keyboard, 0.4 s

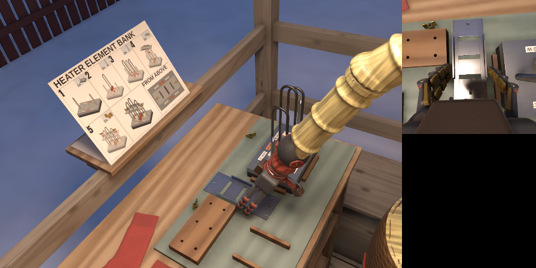R 52 901 712, -36 90 24, 58 2 81, 103. Camera 936, -8 66 75, 99 12 0

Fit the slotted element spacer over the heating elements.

> x45
